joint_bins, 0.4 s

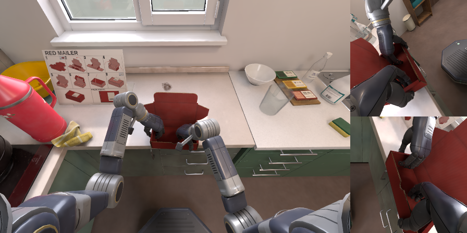R joints -17 11 -2 96 8 -78 -19, 447 -49 822, -8 -11 -99, 79 60 -13, 63, tips 17 6 124, 18 85 125, 4 85 125, -12 81 121, -27 83 110. L joints 1 30 -8 77 32 -102 -78, 476 105 841, 0 16 -99, 2 99 16, 11, tips 15 -35 123, 21 -61 124, 4 -62 124, -12 -62 121, -28 -61 109. Torso joints 613. Base. Head 0 52. Camera 106 0 1467, 61 0 -79, 0 -100 0

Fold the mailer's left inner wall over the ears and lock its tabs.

128 128 128 128 128 128 128 166 128 128 128 128 128 128 128 128 128 128 128 128 128 128 128 128 128 128 128 128 128 128 0 129 120 123 128 133 126 128 132 127 127 131 127 128 131 128 128 128 128 128 128 128
